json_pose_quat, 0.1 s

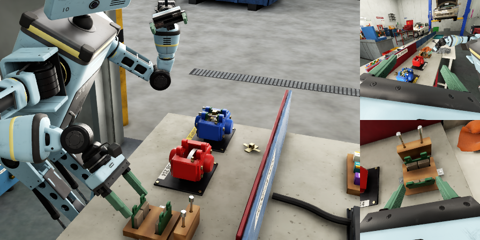R 433 -570 942, 68 -15 -72, -21 -98 0, 76. L 405 115 1206, 22 -97 -7, -94 -19 -30, 110. Base. Camera 655 -1344 1573, -13 88 -45, 99 14 0
{"right": {"position": [0.433, -0.570, 0.942], "rotation": [0.041, 0.923, -0.097, 0.371], "gripper": 0.076}, "left": {"position": [0.405, 0.115, 1.206], "rotation": [0.341, 0.496, -0.538, 0.591], "gripper": 0.110}, "base": [0.000, 0.000, 0.000]}

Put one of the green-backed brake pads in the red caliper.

{"right": {"position": [0.433, -0.571, 0.942], "rotation": [0.042, 0.924, -0.097, 0.367]}}
